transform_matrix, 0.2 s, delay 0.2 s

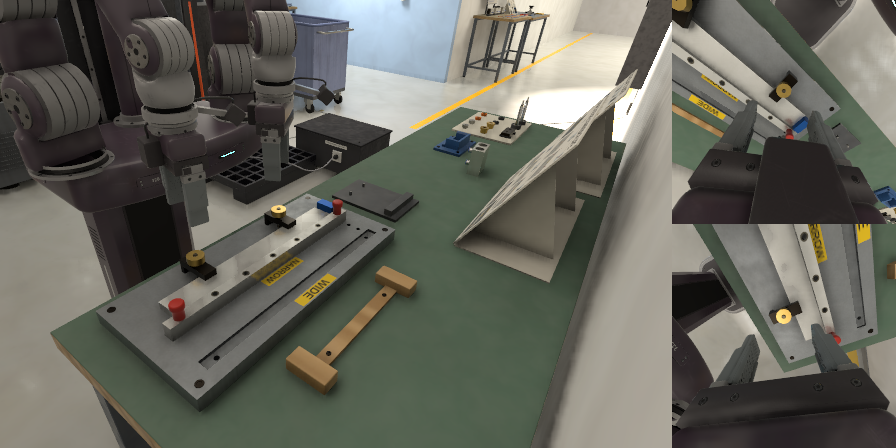R 310 -142 138, 0 0 -100, 98 -22 0, 70. L 308 59 139, 0 0 -100, -54 84 0, 70. Base. Camera 799 -440 453, -48 69 -54, 80 60 5
right matrix: 0.221 0.975 0.001 0.310 0.975 -0.221 0.000 -0.142 0.000 0.001 -1.000 0.138; gripper: 0.070
left matrix: -0.844 -0.536 0.000 0.308 -0.536 0.844 0.002 0.059 -0.001 0.001 -1.000 0.139; gripper: 0.070
base: 0.000 0.000 0.000

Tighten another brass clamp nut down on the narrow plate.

done
